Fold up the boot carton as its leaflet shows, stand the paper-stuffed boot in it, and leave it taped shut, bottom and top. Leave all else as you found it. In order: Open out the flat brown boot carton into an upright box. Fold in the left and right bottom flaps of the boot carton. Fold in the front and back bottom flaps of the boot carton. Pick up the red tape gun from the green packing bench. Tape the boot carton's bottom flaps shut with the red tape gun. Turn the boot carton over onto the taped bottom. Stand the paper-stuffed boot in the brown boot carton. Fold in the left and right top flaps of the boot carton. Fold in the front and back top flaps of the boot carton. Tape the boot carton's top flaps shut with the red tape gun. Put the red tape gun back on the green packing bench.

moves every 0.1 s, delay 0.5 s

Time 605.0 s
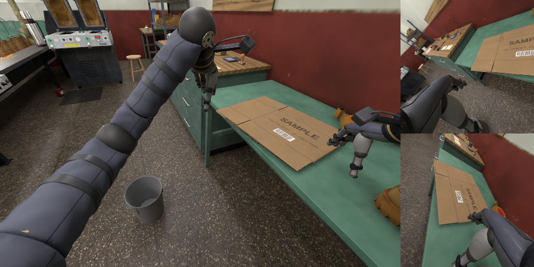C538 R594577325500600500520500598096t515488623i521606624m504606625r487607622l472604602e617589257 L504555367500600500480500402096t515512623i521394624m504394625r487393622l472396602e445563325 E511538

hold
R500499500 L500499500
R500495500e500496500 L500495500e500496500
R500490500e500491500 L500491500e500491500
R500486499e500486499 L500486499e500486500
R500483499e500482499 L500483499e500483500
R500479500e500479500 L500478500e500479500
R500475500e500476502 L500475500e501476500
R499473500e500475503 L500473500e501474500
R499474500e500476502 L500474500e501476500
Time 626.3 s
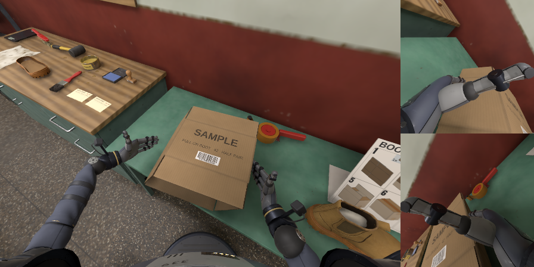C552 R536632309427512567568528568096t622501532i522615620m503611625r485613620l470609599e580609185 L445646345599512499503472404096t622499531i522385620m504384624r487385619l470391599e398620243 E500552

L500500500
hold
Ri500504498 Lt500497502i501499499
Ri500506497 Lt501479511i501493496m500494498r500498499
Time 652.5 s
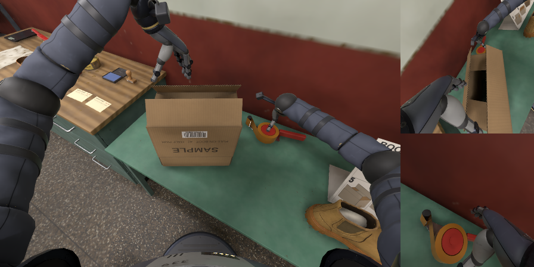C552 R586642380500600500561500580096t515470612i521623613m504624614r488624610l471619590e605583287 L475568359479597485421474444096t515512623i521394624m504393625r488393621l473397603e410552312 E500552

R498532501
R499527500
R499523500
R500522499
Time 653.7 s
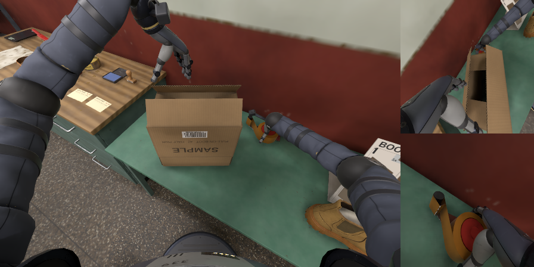C552 R585667381500600500560500580096t515469612i521623613m504624614r488624610l471619590e596592289 L475568359479597485421474444096t515512623i521394624m504393625r488393621l473397603e410552313 E500552

Ri500487508m500488507r500488508l500489507
R500500500i500500499m500488504r500488505l500489506
Rm500488503r500487503l500489505
Rm500490501r500488501l499500500
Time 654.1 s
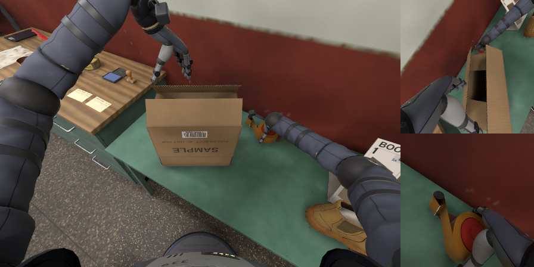C552 R585667381500600500560500580096t515469612i521622614m504621616r488622612l472615594e596593289 L475568359479597485421474444096t515512623i521394624m504393625r488393621l473397603e410552313 E500552

Rt499505503i500495503m500498501r500499500l500505497
Rt497516508i499488506m500495501r500503500
Rt498526511i499482507m500491501
Rt498525509i499483505m501488501r500496501l500502499
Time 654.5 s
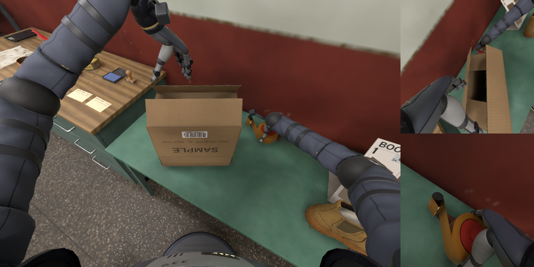C552 R585666381501600500560499580096t516468612i521615619m504605624r488606621l472598606e596592289 L475568359479597485421474444096t515512623i521394624m504393625r488393621l473397603e410552313 E500552

Rt498519506i499482505m501486501l501500500
Rm501485501r500496501l500499500
hold
R500503500500500500500t498513503i499482505
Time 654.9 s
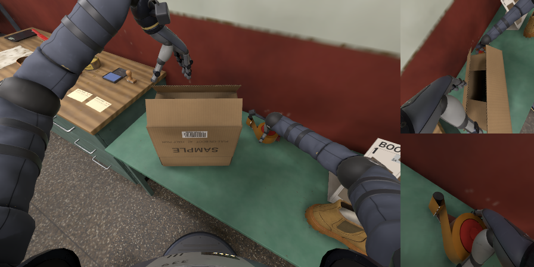C552 R585666381501600500560499580096t517476617i521612621m504604625r488603622l472599605e597592289 L475568359479597485421474444096t515512623i521394624m504393625r488393621l473397603e410552313 E500552

hold
hold
Rt496512503m501485501
Rt495511503
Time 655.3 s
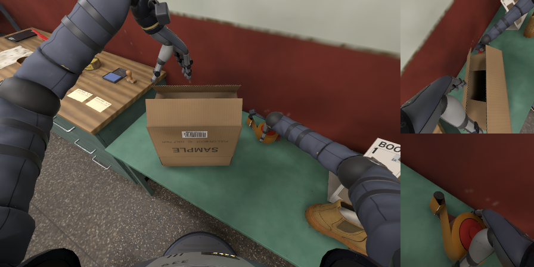C552 R585666381500600500560500580096t516484621i522611621m504605625r487602622l473598606e597592289 L475568359479597485421474444096t515512623i521394624m504393625r488393621l473397603e410552313 E500552

hold
Rt495511503m501485501l500501500
R499501500t495510503r501497501
R499488500
R499473499t496510502i498482505m501484501r501496501l500504498
R500465493501498500500e521485493
R501469482500495500500t498515504i499480505m500475498l499500500
R501479466500490500500t498523504m500475498r500498500l500499501
R501489454500485500500r500498500
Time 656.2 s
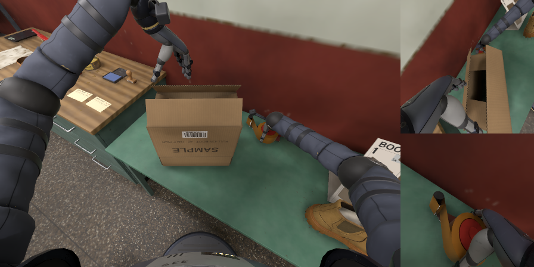C552 R585666381500600500560500580096t516482620i522610621m504604625r487602622l473598606e597592289 L475568359479597485421474444096t515512623i521394624m504393625r488393621l473397603e410552313 E500552

R501496448500481500500t499525504m500479498r500500499
R500497449499478500500t499524504i499479503r500499500l500498501
R499497457499479500500e527478468
R498497466500481500500t498523504r500497500l500498501
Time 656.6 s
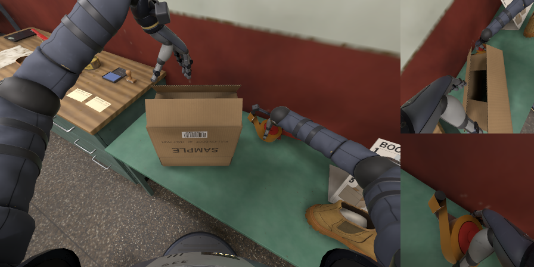C552 R585655377500600500557500582096t514483621i521602624m504601626r488599623l472601604e605587285 L475568359479597485421474444096t515512623i521394624m504393625r488393621l473397603e410551312 E500552

R497498471500481501500
R498499471499479501500
R498499470499478500500i499481504m501477499r500496501l500498501
R497498469500477500500
